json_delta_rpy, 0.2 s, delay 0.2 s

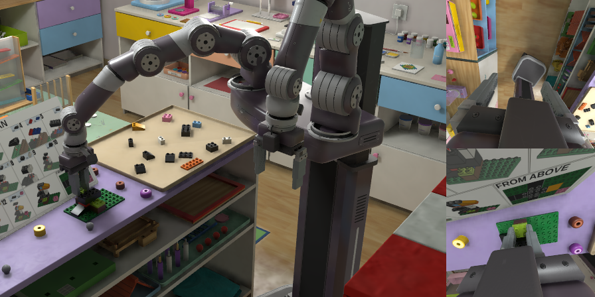R 569 -319 817, -1 0 -100, -93 -36 1, 24. L 302 281 1075, 0 0 -100, 30 -95 0, 94. Base. Camera 1082 1265 1777, -48 -75 -45, -85 53 1

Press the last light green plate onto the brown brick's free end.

{"right": {"position": {"x": -0.8, "y": 0.9, "z": -0.9}, "grip": 0.14}}
